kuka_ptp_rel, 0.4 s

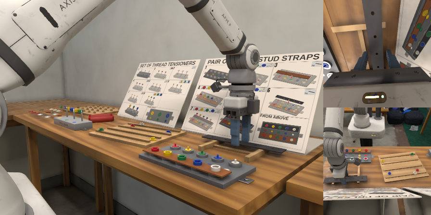R joints 1 42 85 0 53 -97, 673 -13 26, 0 0 -100, 99 10 0, 48. Torso joints 400. Camera 65 -409 212, 63 77 -13, 77 -64 -2

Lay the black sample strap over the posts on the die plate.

PTP_REL {A1 0.01, A2 0.08, A3 -0.04, A4 0.00, A5 -0.01, A6 -0.01}
GRIP(29.1)
